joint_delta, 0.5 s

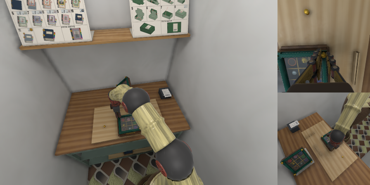R joints -40 44 23 69 0 44 -68, 567 451 91, -1 0 -100, 95 30 -1, 13. Torso joints 338. Base. Camera 58 208 988, 67 8 -74, 12 -99 0

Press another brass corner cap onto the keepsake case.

R499511500492494499506487 B500500500
